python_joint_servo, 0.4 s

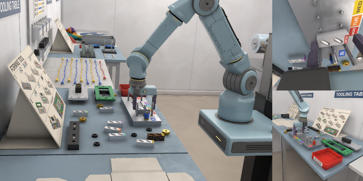R joints -23 34 -26 116 16 42 56, 510 22 53, 0 2 -100, -100 -3 0, 67. Torso joints 510. Base. Camera 748 1255 480, -18 -94 -27, -98 17 7
arm.servo_j([-0.393, 0.592, -0.462, 2.027, 0.278, 0.729, 0.970])
arm.gripper.move(0.067)
torso.move(0.510)
base.move(0.000, 0.000, 0.000)

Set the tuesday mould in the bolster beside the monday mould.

arm.servo_j([-0.494, 0.534, -0.553, 1.882, 0.125, 0.980, 1.097])
